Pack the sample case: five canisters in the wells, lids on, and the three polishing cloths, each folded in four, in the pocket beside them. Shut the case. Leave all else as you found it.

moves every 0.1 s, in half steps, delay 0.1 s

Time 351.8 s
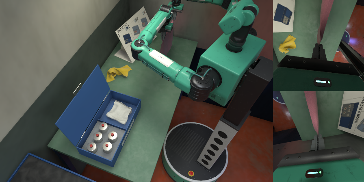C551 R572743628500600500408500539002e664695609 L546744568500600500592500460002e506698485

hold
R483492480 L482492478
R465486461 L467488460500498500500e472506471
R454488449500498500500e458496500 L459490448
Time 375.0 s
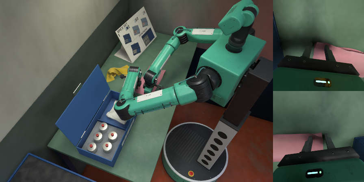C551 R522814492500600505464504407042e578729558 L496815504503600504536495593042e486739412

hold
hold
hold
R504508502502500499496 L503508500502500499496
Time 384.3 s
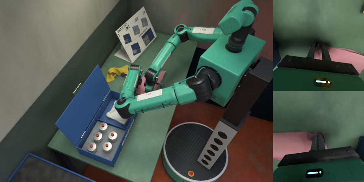C551 R523814496500600506464505407002e579727561 L497814507503600503536496593022e486740415

R503498500 L499496488500502500514
L499496488
L499496488500500500504
L499496491
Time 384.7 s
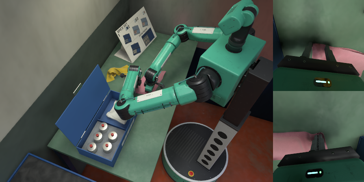C551 R523814496500600506464505407002e579727561 L496813505503600503537496593048e486739413

L501496494
hold
L502498499
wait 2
R503498500501500502500 L504498499500500503495
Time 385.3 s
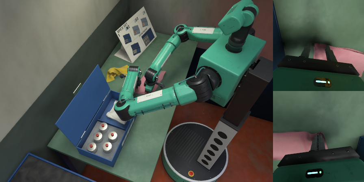C551 R523814496500600506464505407002e579727561 L496813503503600503536496593048e486739411

R503498500502500506500
R503498500504498512500 L507498500
R503498500505498514500 L509496499
R503498500506500515500 L509496499501500502500
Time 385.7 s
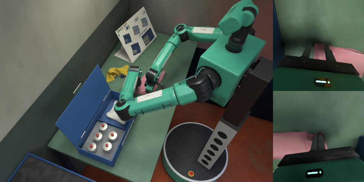C551 R523813496497600507464505407002e579727562 L496813503502600503536496593043e486739411

R503496500506500515500 L508498497
R503496500505500511500 L509498496
R503498500503500508500 L512498496
L512500496
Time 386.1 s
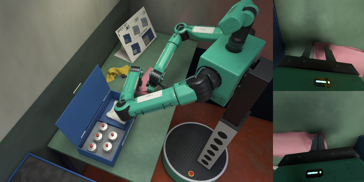C551 R523813496486598511464506407002e580725563 L498813503502600504536496593043e486739411

R503498500 L512502496
L509502499
L506504498
L504506499
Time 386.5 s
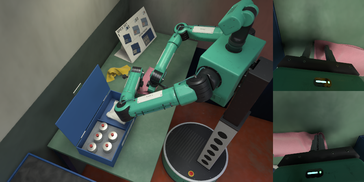C551 R523813496484598512464505407002e580725563 L500814502502600504536496593043e486740410

L503508500
L503506500
L503508500
Le498498504
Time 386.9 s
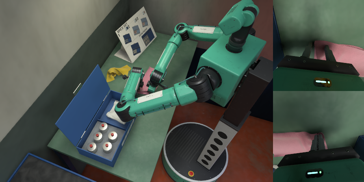C551 R524813496484598512464505407002e580725563 L500815502501600504536496593043e487740410

hold
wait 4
R500498500
hold
hold
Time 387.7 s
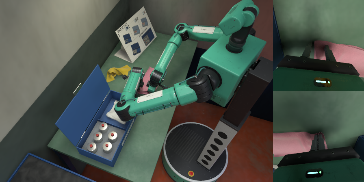C551 R523813496484598512464505407002e580726563 L500815502501600503536496593043e486739411

R501500502
hold
L503508500500500500496
L504508502
L503508505502500499493
L505508504
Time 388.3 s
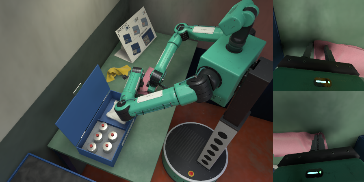C551 R523813496484598512464505407002e580726563 L500815502501600504536496593035e486739411

L505508504500500500495
L506508505
L506508505502500499496
L506508505
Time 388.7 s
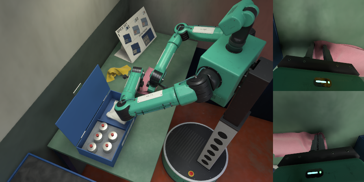C551 R523813496484598512464505407002e580726563 L500815503501600504536496593030e486739411

L505508504500500500496
L506508505
L506508505500502500496
L506508505
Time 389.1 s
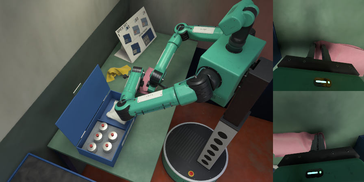C551 R523813496484598512464505407002e580726563 L501815504501600505536495593018e486740412

L505508504500500500497
L505508504
L504508502499500498494
L506508505
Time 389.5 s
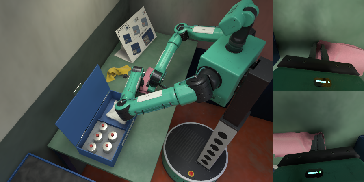C551 R523813496484598512464505407002e580726563 L501815505501600506536494593011e486740413

L506508505500500500496
L506508505502500499500
R503498500 L505508504502500499496
hold
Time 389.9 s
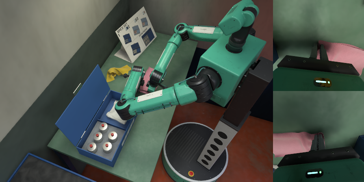C551 R523813496484598512464505407002e580726563 L501815506502600506536493593010e486740413

L504506502
hold
L504504499
hold
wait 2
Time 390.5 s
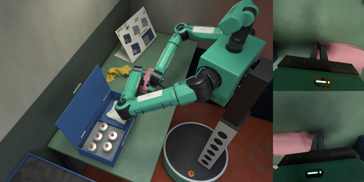C551 R523813496484598512464505407002e580726563 L502815507502600507536493593009e487740413

hold
L503502500
hold
L504500499
hold
L502498499
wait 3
R503496500 L504494502
R504492502 L505490504
R505486507 L505484507497500500500
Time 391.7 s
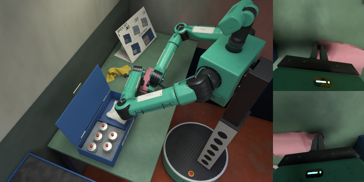C551 R523813496484598512464505407002e580725563 L502814506502600506536493593009e486740413

R506482508 L505480507
R506480508 L506480508
R505482507499500498500 L506480508
R505486504 L505482507
